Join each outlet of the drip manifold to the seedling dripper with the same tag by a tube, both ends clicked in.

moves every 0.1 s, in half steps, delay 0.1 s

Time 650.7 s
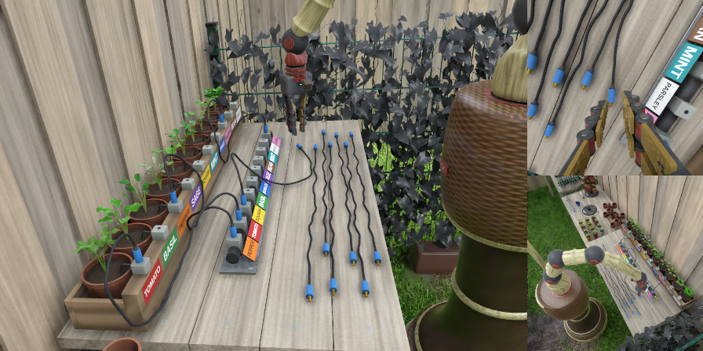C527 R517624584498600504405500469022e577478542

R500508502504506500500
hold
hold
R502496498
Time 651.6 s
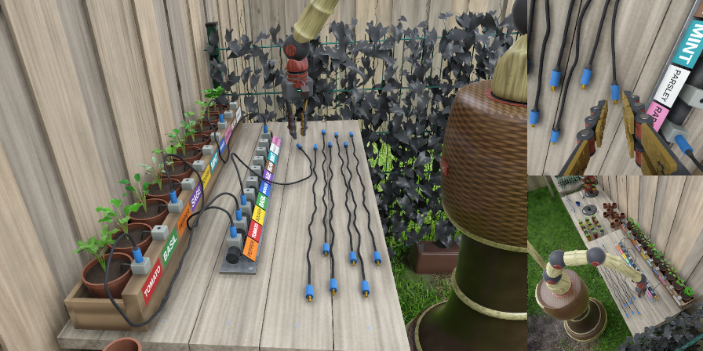C527 R517626585499600506403500474022e577480541

hold
hold
R503504492
R505514484
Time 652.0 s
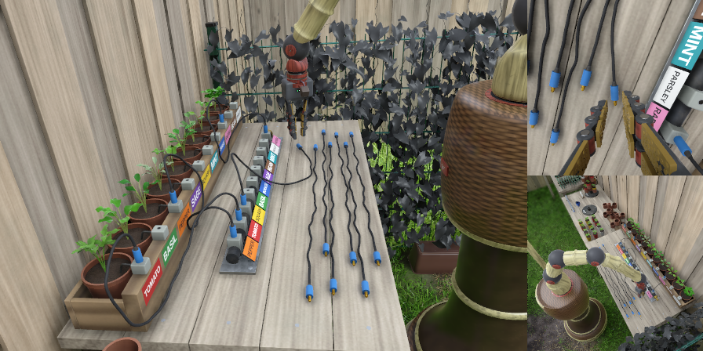C527 R517626585499600506403500474022e577480541

R508530476
R510538475
R509536481
R505526488
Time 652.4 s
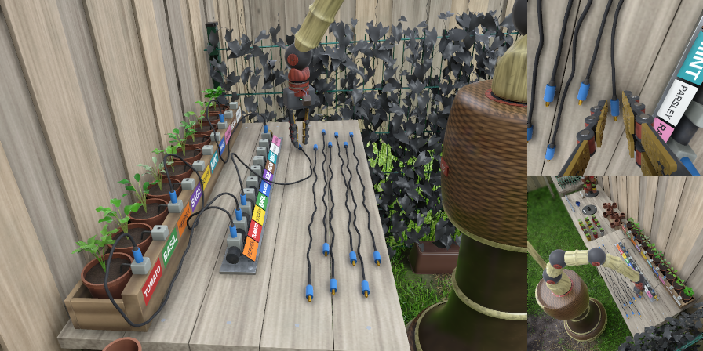C527 R518634580499600506403501474022e575484540

R502514496
R502508498
hold
R502500498
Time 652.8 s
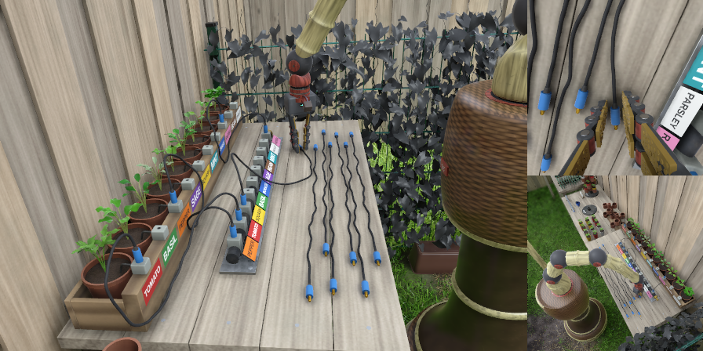C527 R518636580499600506403500474022e575485541

hold
hold
R502500498502500500478
hold
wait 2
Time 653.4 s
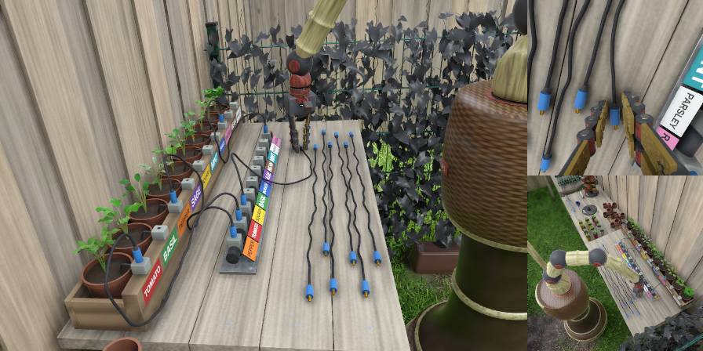C527 R518636580498600507403500474022e575485541

hold
hold
hold
hold
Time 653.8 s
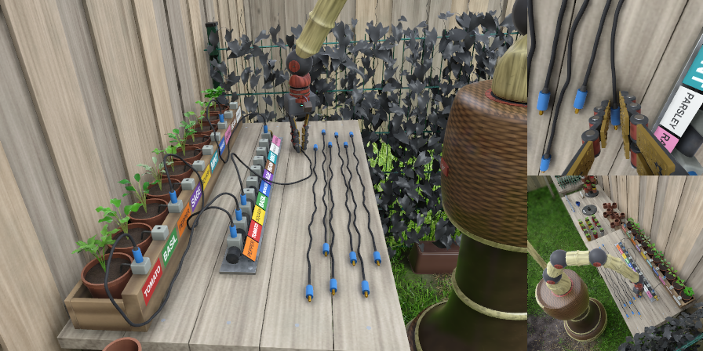C527 R518637580498600507403500474013e575485541

hold
hold
R504492498
R502482498
